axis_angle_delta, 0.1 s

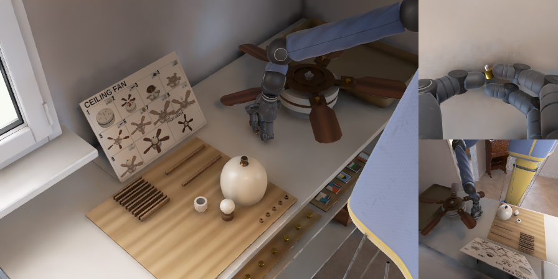R 817 -132 806, 17 4 -98, 95 -25 16, 3, tips 0 -15 158, 15 15 160, -15 6 158. Base. Camera -250 747 1996, 64 -39 -66, -55 -84 -3

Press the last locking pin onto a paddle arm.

position: 0.0 0.0 0.0; gripper: 0.0; thumb: 0.0 0.5 -0.2; index: 0.0 -0.5 -0.3; middle: 0.0 -0.1 -0.1
base: 0.0 0.0 0.0
